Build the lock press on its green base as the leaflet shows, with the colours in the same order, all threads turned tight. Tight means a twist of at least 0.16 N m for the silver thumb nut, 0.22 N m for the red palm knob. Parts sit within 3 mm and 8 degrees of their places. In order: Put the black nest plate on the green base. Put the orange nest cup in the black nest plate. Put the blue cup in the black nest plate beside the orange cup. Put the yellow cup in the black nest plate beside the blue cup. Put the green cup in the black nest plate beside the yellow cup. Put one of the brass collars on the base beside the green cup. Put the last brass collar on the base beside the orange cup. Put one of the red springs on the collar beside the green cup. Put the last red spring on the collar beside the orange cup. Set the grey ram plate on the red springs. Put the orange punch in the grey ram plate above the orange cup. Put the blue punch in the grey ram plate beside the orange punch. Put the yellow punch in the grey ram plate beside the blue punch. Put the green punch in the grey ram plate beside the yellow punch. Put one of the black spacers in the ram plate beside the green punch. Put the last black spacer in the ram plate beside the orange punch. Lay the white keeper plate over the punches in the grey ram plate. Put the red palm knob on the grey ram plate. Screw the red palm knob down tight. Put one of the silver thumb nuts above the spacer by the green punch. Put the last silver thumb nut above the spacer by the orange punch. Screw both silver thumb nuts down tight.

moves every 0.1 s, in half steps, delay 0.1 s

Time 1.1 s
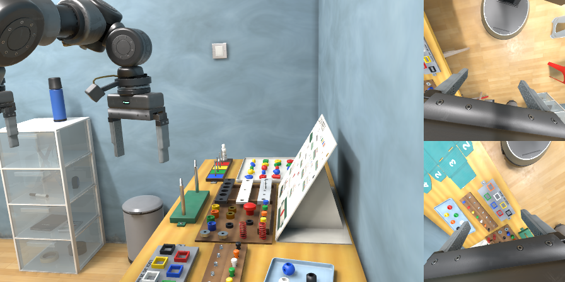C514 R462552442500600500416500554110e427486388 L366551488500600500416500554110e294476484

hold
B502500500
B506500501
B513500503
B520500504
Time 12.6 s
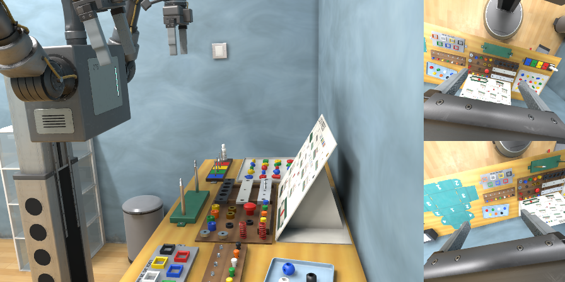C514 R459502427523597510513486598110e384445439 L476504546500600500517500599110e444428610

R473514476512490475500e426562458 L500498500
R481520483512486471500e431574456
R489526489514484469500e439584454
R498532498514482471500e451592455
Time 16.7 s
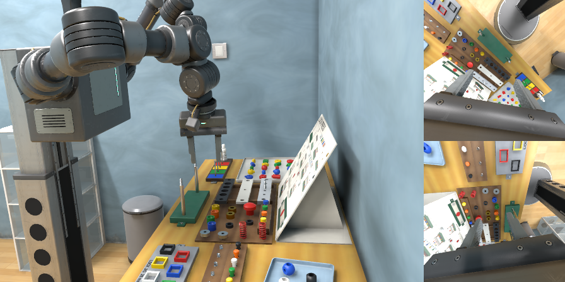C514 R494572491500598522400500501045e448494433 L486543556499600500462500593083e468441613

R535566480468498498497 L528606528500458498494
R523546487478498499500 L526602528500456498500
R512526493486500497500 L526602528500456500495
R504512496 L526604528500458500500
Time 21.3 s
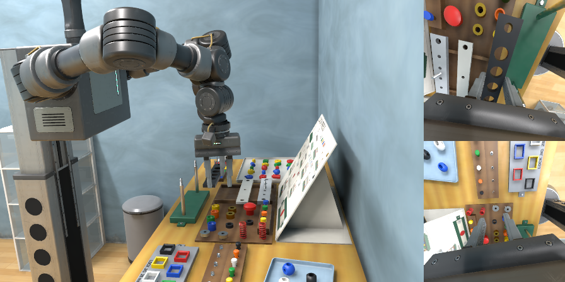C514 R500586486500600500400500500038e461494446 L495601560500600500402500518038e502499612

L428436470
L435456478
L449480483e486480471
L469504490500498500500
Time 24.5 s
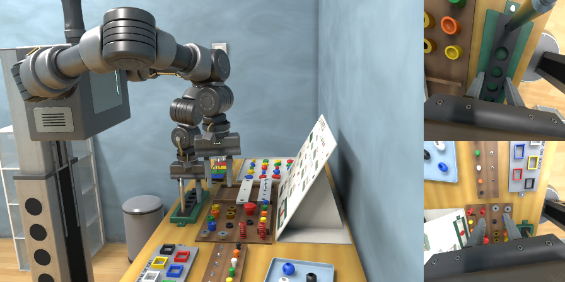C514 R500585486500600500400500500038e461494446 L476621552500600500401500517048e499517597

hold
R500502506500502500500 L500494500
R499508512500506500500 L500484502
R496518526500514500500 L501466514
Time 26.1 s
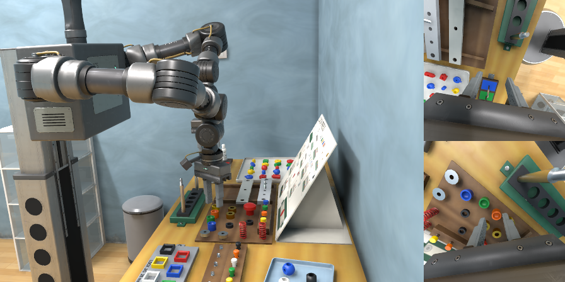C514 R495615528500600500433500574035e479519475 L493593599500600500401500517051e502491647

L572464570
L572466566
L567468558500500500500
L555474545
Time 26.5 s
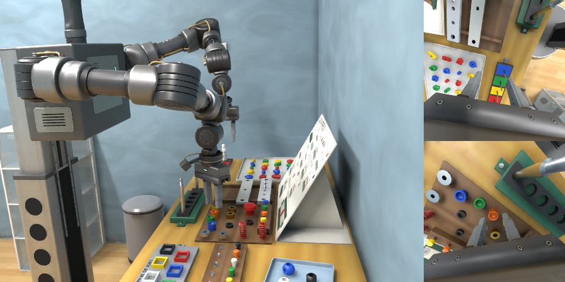C514 R495616529500600500435500576035e479521477 L508586613500600500401500517054e496486663

L538482530
L519490515
L508496504
hold
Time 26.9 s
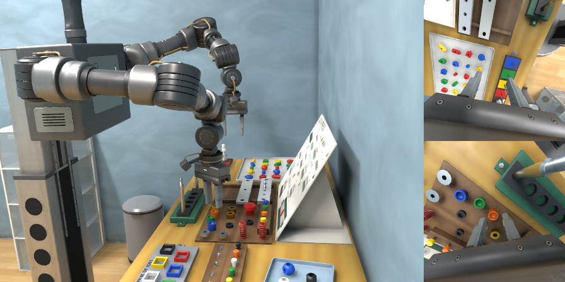C514 R495616529500600500435500576035e479521477 L515583619500600500401500517054e493485668

hold
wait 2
R500512498
R502524496500502500500
R502530496
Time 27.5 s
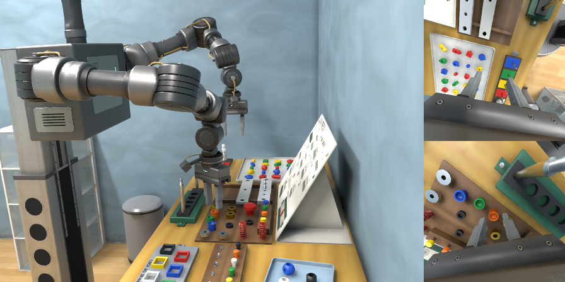C514 R495618528500600500435500576035e479521477 L515583619500600500401500517054e493485668

R500528498
R500518500
hold
hold
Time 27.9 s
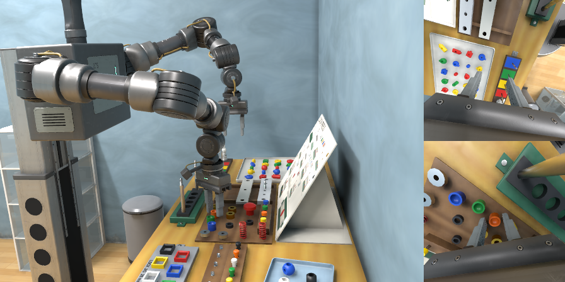C514 R496622528500600500436500577035e479526477 L515583619500600500401500517054e493485668

R498500500500500500465
R500500500
hold
hold
hold
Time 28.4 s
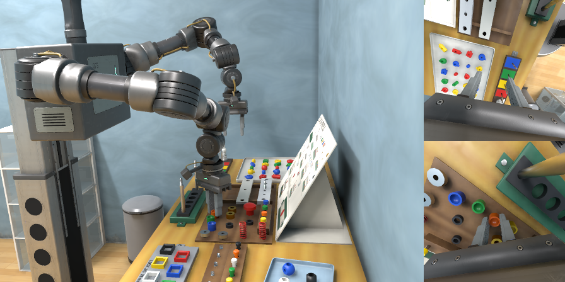C514 R496622528500600500436500577023e479526477 L515583618500600500401500517054e493485668

hold
R498488500
R496476502500498500500
R481468509500490500500
R461466516500482500500
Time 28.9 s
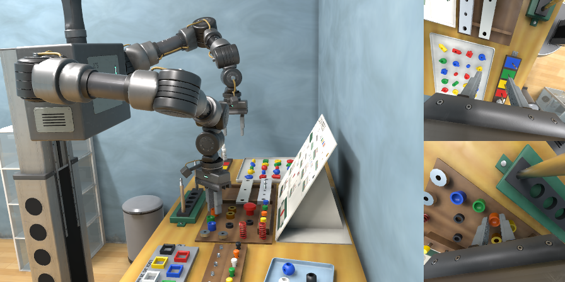C514 R495620528500600500435500576023e479524477 L515583618500600500401500517054e493485668

R438470526500472500500
R422476533500466500500e507480518
R422484533500466500500e512466537
R434492528500470502500e510470537
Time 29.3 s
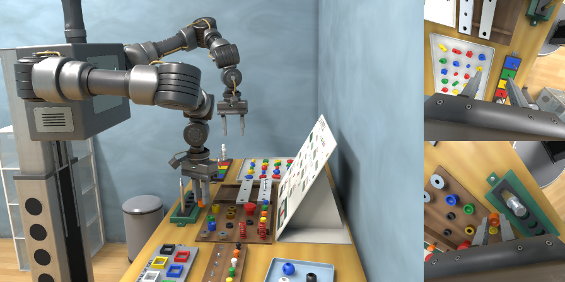C514 R484614533501600500422501563023e480520479 L515583618500600500401500517054e493485668

R457506519500480502500e506494526
R479514511500490500500e503508512
R490514501
hold
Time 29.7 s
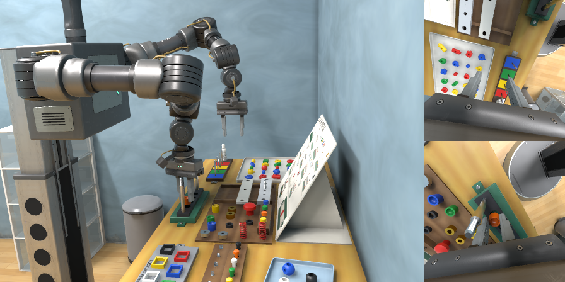C514 R474615538500600500414500551023e481518485 L515583619500600500401500517054e494485668

hold
hold
R502508500500498500500
R502516500
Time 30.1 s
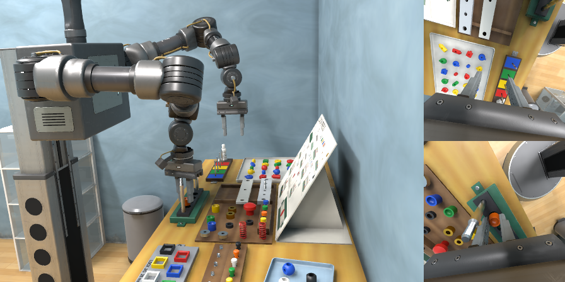C514 R474615538501600500414501550023e481518485 L515583619500600500401500517054e493485668

R500520500
R500518500
hold
R500504498
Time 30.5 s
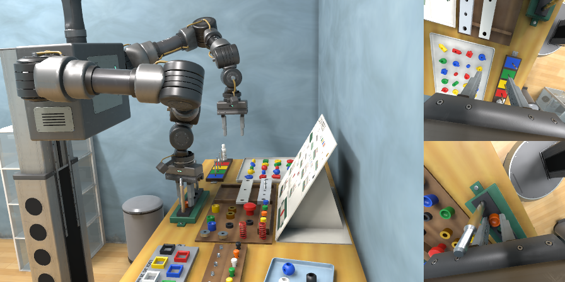C514 R474618538500600500413500549023e481521485 L515583618500600500401500517054e493485668

hold
hold
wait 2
R500500500500500502510
R500500500500500500509
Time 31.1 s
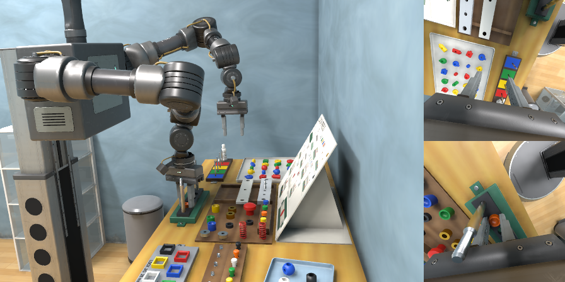C514 R474619538500600500413500549023e481521485 L515583619500600500401500517054e493485668

hold
R498500500500500500500
R498492500
R500480500
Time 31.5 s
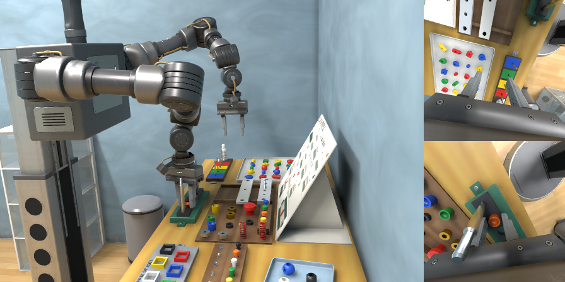C514 R474619538500600500413500549032e481521485 L515583619500600500401500517054e493485668

R506468498500498500500
R516458495500494500500
R537464490500484500500
R563482482500472500500
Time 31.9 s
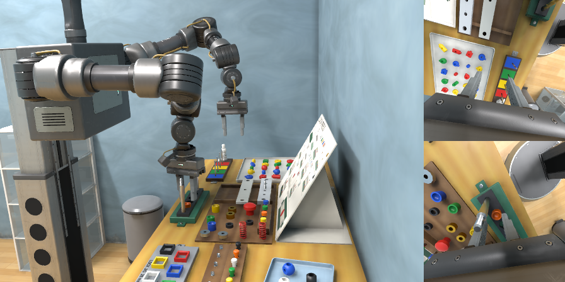C514 R476612537500600500412500547032e481517484 L515583619500600500401500517054e493485668

R580498467500460500503e496480474 L500500500
R583504449500452500500e492482469
R564506428500448500500e487482453
R533504410500448500500
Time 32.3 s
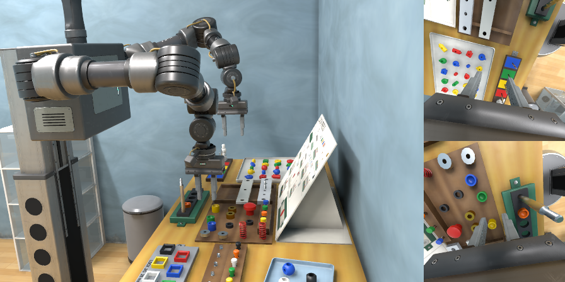C514 R492611529500600500402500519035e480512479 L515583619500600500401500517054e493485668

R510506404500452498500
R495508414502460498500
R492514435500470500500
R496520466500484500500
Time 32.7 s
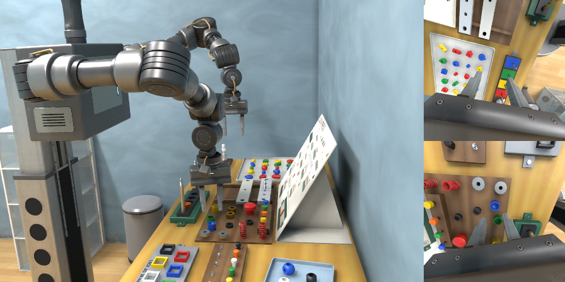C514 R494613510500600501401500487035e475510465 L515583618500600500401500517054e493485668

R499520488498494500500
hold
hold
R498500500
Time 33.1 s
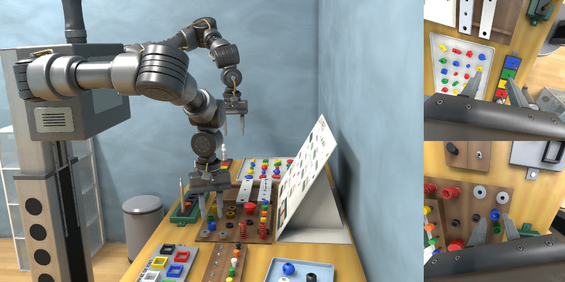C514 R494616507500600500402500482035e474512462 L515583619500600500401500517054e493485668

hold
hold
R500512500
R500524500
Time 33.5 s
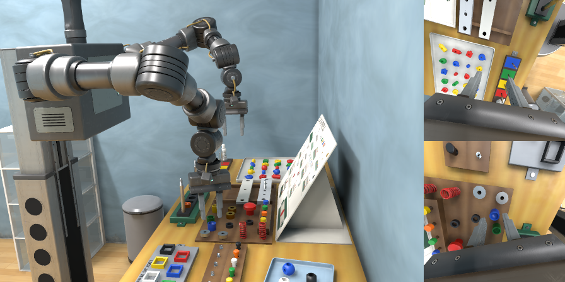C514 R493616507500600500402500482035e474512462 L515583619500600500401500517054e493485668

R500530500
R500528502e502518506
R498518502e502508504
hold
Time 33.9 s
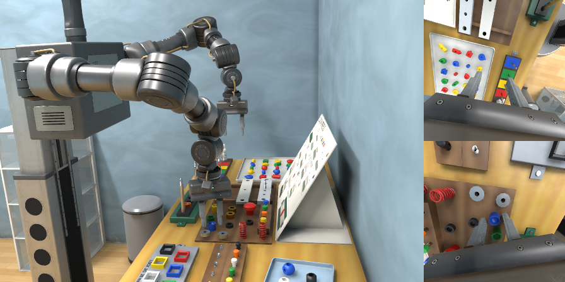C514 R493622507500600500402500482035e474516462 L515582618500600500401500517054e494484668

R498502500
hold
hold
R500500500502500500465
hold
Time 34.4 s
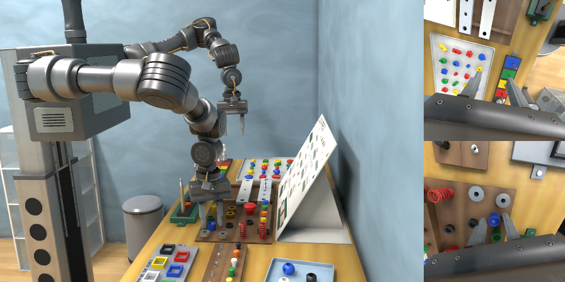C514 R493622507500600500402500482035e474516463 L515583619500600500401500517054e493485668

hold
hold
hold
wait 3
R500488500
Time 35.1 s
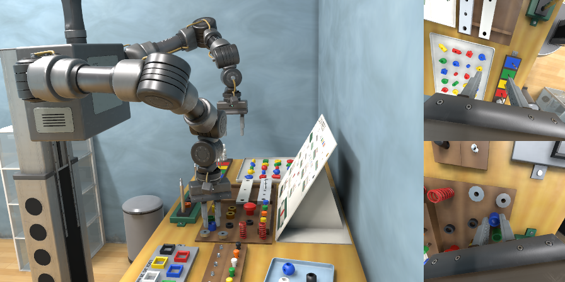C514 R493622507500600501402500482023e474516462 L515583619500600500401500517054e493485668

R500472502500496500500
R497458510500482500500
R497452522500466500500
R496462536498446500500
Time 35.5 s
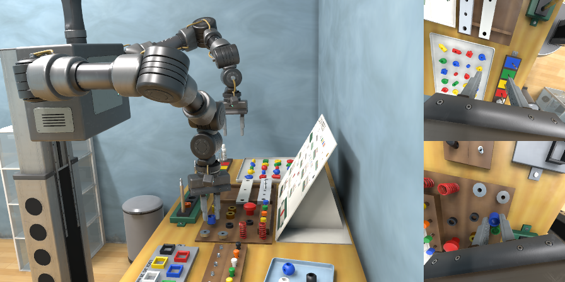C514 R493616509500600501403500474023e474513462 L515583618500600500401500517054e493485668

R495480546498430500500e519472547
R495492550500424500500e519480551
R493498552502422500500e517486551
R491500550502420500500
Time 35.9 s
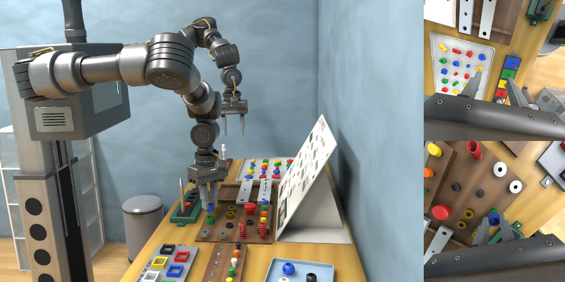C514 R492612518500600500428500431023e477506470 L515583619500600500401500517054e493485668

R489498547500420500500
R485498547500420500500
R481498545500422500500
R477498543500422500500
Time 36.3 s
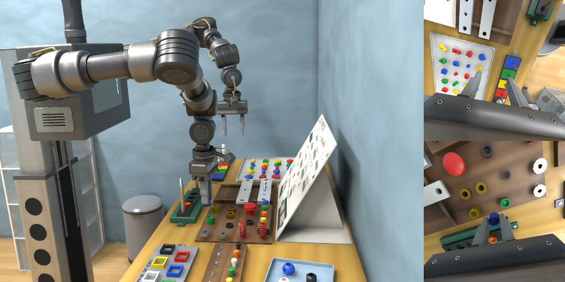C514 R490612528499600500477500403023e480504480 L515583619500600500401500517054e493485668

R475498543500420500500e507484547
R472498540502420500500e505484546
R468498538502420500500e503486544
R466498536500422500500
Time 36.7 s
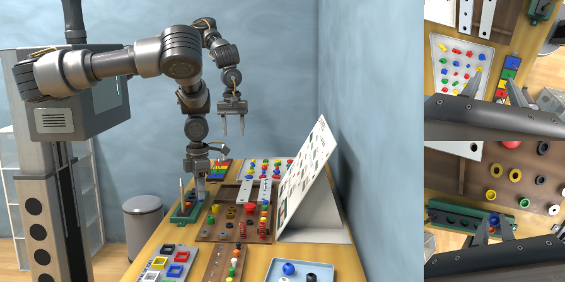C514 R484612537499600500535500406023e482502490 L515583619500600500401500517054e493485668

R464500536500424500500
R468502534500428500500
R470506528500436500500
R481514519502458500500e503522516
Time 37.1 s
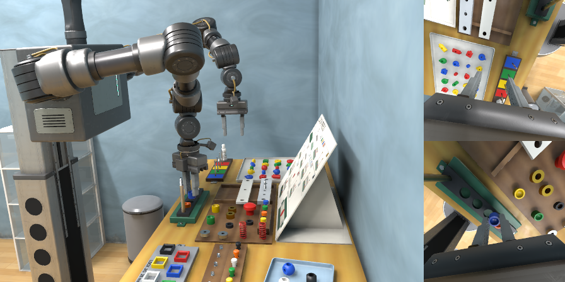C514 R477612545500600499578500438023e482500499 L515583619500600500401500517054e493485668

R489518511502478500500e504536502
R496514504e502526498
R500506500500498500500e500510502
Re500502502
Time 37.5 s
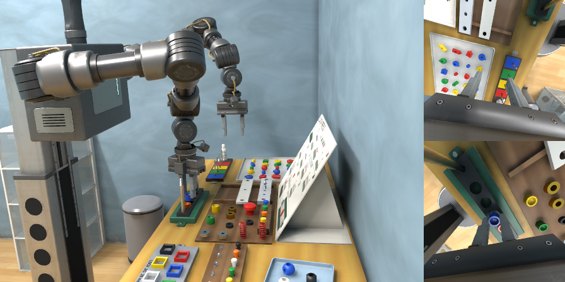C514 R475615547500600500587500450023e483505501 L515583618500600500401500517054e493485668

hold
hold
hold
R500500498
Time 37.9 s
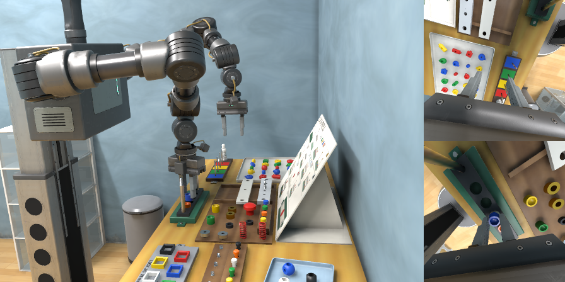C514 R475615547500600500587500451023e483505501 L515583619500600500401500517054e493485668

hold
R502502500
R502506500
R500512500
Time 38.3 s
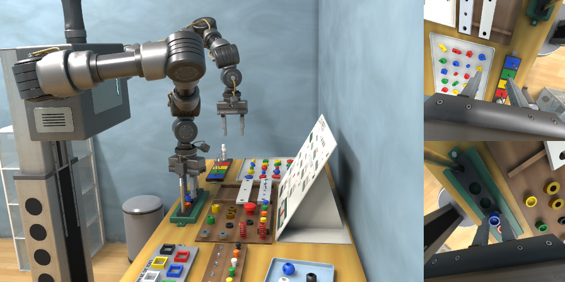C514 R476615547500600500587500451023e483505501 L515583619500600500401500517054e493485668

R500516500
R500518500
R500512500500500498500
R500506500
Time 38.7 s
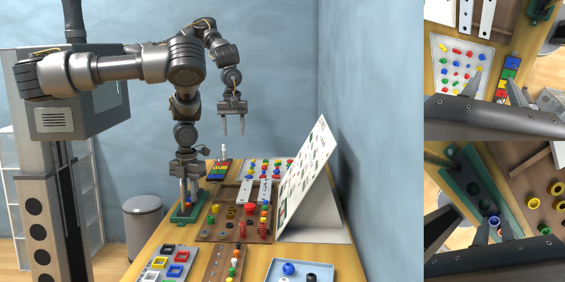C514 R476618547500600500587500451023e483508502 L515583619500600500401500517054e493485668

hold
hold
R500500500500500500510
hold
hold
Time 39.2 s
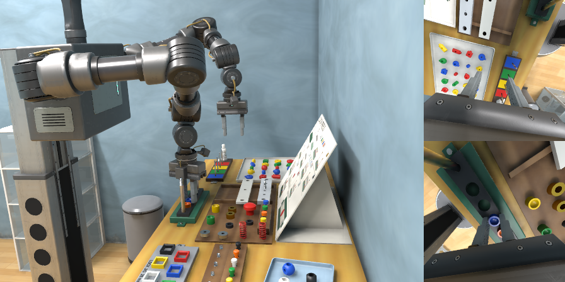C514 R476619547500600500587500451023e483508502 L515583619500600500401500517054e493485668

hold
R498494500
R498482500
R504470498
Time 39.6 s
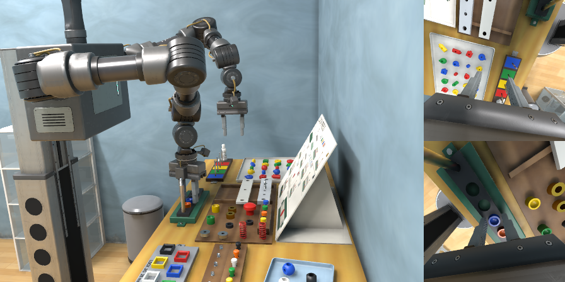C514 R476618547500600500587500451033e483508502 L515583619500600500401500517054e493485668

R512462497
R527470488
R551490479
R570510472500500502503
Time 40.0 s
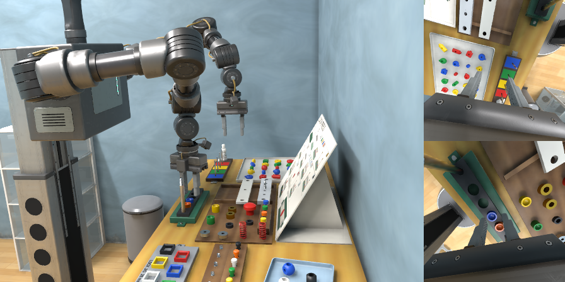C514 R478612546501600500587499451033e483502500 L515583619500600500401500517054e493485668

R578520471
R568520474
R547514483
R525506491500500498500
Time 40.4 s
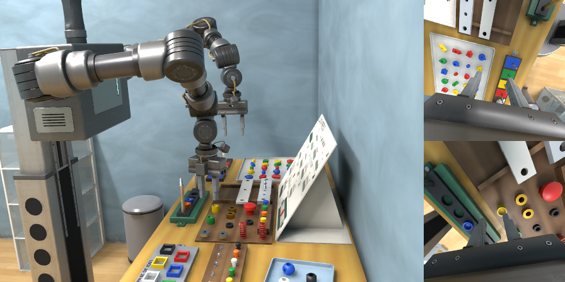C514 R493615540499600500587501451036e483505495 L515583618500600500401500517054e493485668

R510502497
R502500498
hold
hold
R498512500
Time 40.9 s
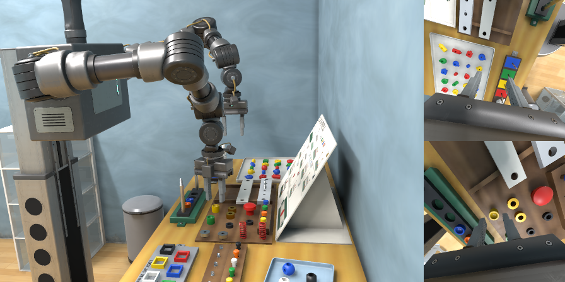C514 R496616539500600500587500451036e483506495 L515583619500600500401500517054e493485668

R498524500
R498530502e502536494
R502528502e502540492
R500518500e502522496
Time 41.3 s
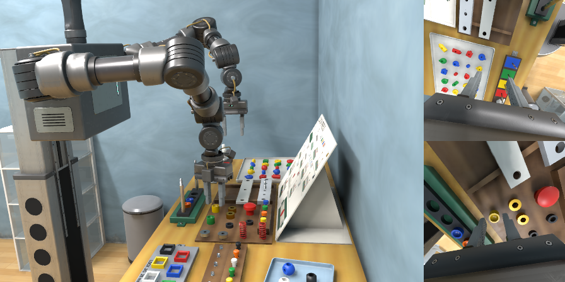C514 R496620539500600500587500451036e483510495 L515583619500600500401500517054e493485668

R500506500
hold
hold
R500500500500500500464
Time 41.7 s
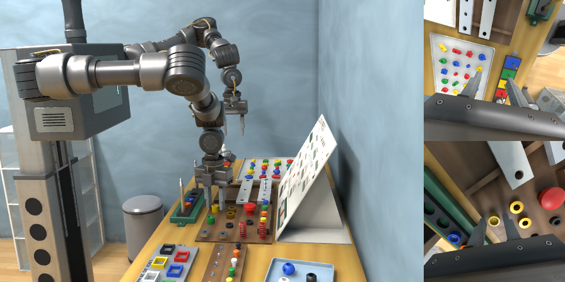C514 R496622539500600500587500451036e483513494 L515583619500600500401500517054e493485668

hold
hold
hold
hold
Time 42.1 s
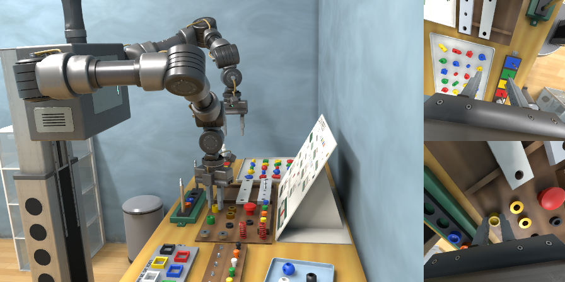C514 R496622539500600500587500451023e483513494 L515583619500600500401500517054e493485668

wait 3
R498488500
R496474502
R487460509
R473454522
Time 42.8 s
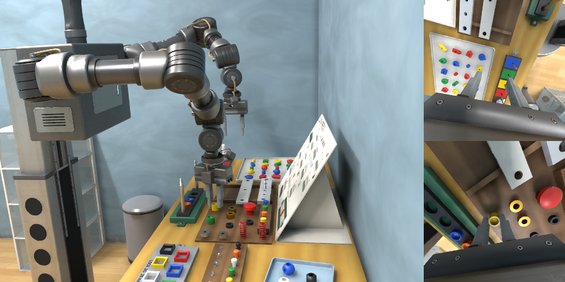C514 R496620539500600500587500451023e483511494 L515583619500600500401500517054e493485668

R451460543
R434474558
R430492562
R437504554
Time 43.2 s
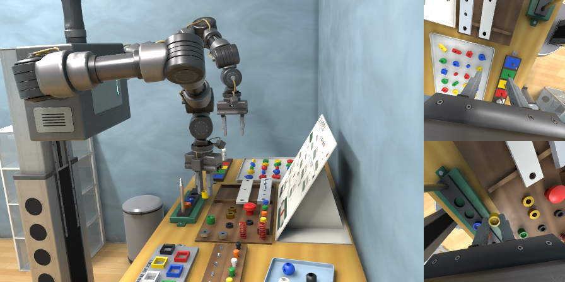C514 R487612547500600500587500451023e483506498 L515583619500600500401500517054e493485668

R456514537
R477518519
R492512506
hold
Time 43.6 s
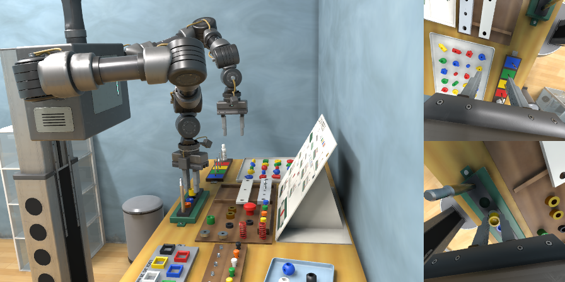C514 R477614555500600500587500451023e483509506 L515583619500600500401500517054e493485668

R500500500
hold
R500502500
R500508500
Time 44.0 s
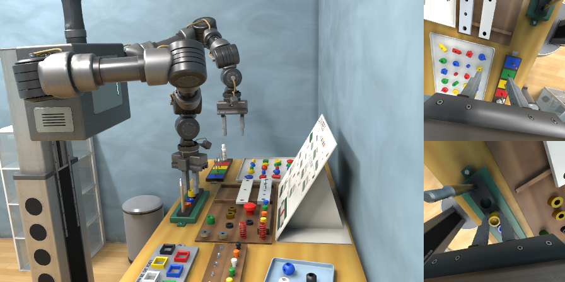C514 R477615556500600500587500451023e483510507 L515583619500600500401500517054e493485668

R500516500500502500500
R500518500
R500518500
R500512500
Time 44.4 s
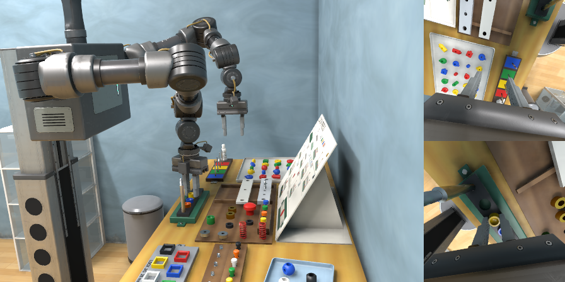C514 R477618556500600500587500450023e483512507 L515583619500600500401500517054e493485668

hold
hold
R500500500500500500510
hold
hold
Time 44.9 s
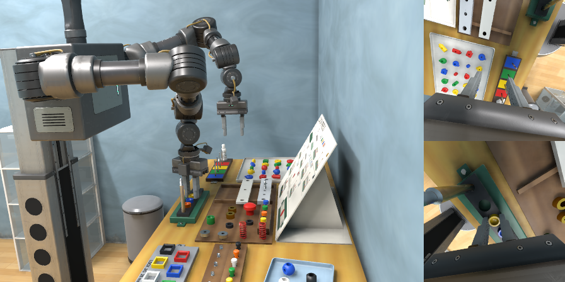C514 R477619556500600500587500450026e483513507 L515583619500600500401500517054e493485668

hold
R500494500e500488504
R500482500
R502468496
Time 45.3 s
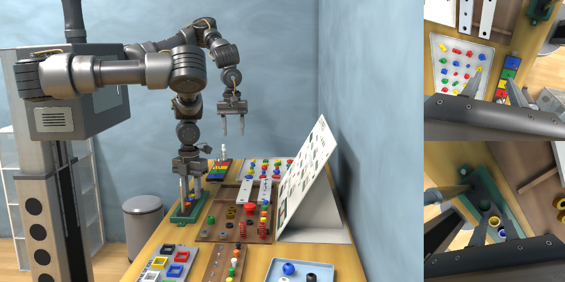C514 R477619556500600500587500450033e483512508 L515583619500600500401500517054e493485668

R505458486
R512460467
R524476441
R533488420
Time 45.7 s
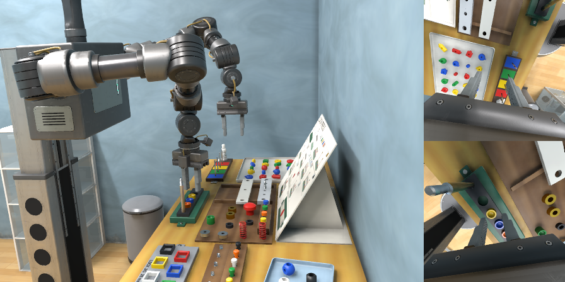C514 R479611553500600500587500450033e483505504 L515583619500600500401500517054e494485668

R540496404
R540498400500500500503
R542498398
R537506410
